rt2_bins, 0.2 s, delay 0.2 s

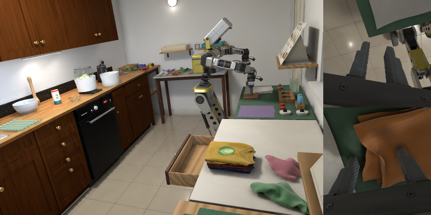R 395 -32 820, 0 -5 -100, 3 -100 5, 60. L 321 269 952, 0 0 -100, -47 -89 0, 24. Base. Camera 567 -2294 1501, -41 86 -31, 91 39 -14

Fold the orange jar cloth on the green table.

0 128 128 126 128 128 128 117 128 128 128 128 128 128 199 128 128 128
